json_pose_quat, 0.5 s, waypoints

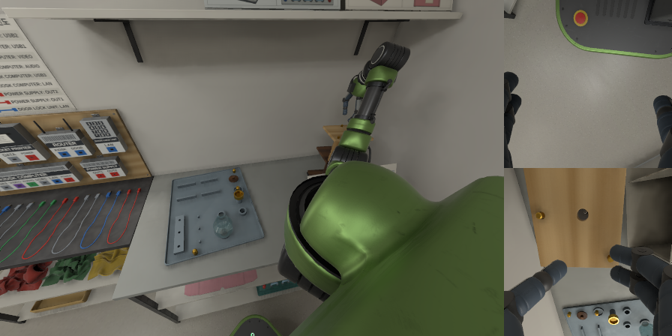R 260 -859 1192, 2 -8 -100, -78 62 -7, 41, tips 0 -29 144, 12 29 146, -12 29 146. L 73 220 619, 13 0 -99, -99 0 -13, 126, tips 0 75 145, 12 -74 147, -12 -74 147. Base. Head -47 41. Camera 87 -64 1492, 52 -55 -65, -73 -68 0
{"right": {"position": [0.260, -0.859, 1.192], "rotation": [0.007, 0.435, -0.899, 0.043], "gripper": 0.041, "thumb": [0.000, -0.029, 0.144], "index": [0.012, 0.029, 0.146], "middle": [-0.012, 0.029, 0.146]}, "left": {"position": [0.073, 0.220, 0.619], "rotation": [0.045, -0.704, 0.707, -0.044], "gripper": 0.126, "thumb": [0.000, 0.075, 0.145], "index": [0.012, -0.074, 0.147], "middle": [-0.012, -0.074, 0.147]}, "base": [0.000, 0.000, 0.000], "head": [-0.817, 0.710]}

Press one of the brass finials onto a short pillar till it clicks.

{"right": {"position": [0.379, -0.818, 1.156], "rotation": [0.001, 0.511, -0.860, 0.004], "gripper": 0.022, "thumb": [0.000, -0.015, 0.142], "index": [0.012, 0.017, 0.144], "middle": [-0.012, 0.016, 0.144]}, "left": {"position": [0.074, 0.220, 0.619], "rotation": [0.044, -0.704, 0.707, -0.044]}}
